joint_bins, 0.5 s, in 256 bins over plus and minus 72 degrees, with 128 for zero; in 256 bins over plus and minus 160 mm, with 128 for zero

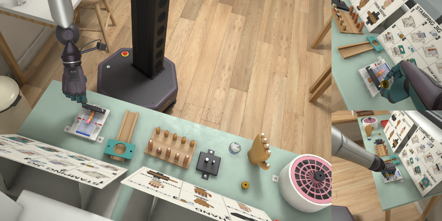R joints 2 63 31 95 33 -5 -78, 551 260 73, 1 0 -100, 64 77 1, 10, tips 15 30 124, 16 64 125, 6 45 63, -10 42 56, -22 42 51. Torso joints 747. Base. Camera 848 812 942, -45 -30 -84, -64 76 7

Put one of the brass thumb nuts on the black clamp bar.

128 132 129 126 126 126 128 0 128 128 128 128 128 128 128 128 128 128 128 128 128 128 128 128 128 128 128
